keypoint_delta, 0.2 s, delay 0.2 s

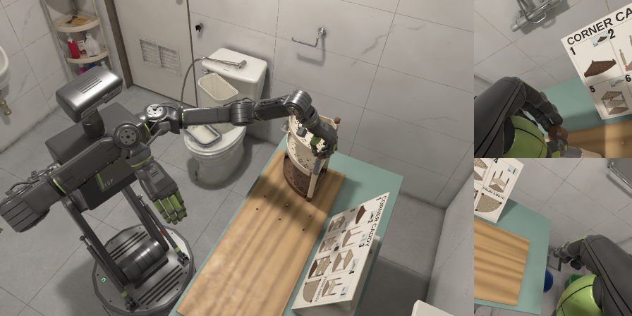R -184 886 624, 0 100 0, 72 0 -70, 96, tips 15 -12 123, 21 106 124, 4 106 125, -13 107 122, -28 104 102. L 292 1004 908, -2 100 -2, -99 -2 17, 15, tips 15 -31 124, 21 -61 125, 3 -61 126, -13 -54 122, -28 -57 110. Base. Camera 1338, 0 75 66, 100 0 0

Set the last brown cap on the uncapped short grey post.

R500500500500500500500500500 L511488538513500498484499505t500493498i500504499m500504499r500500500 B500500500
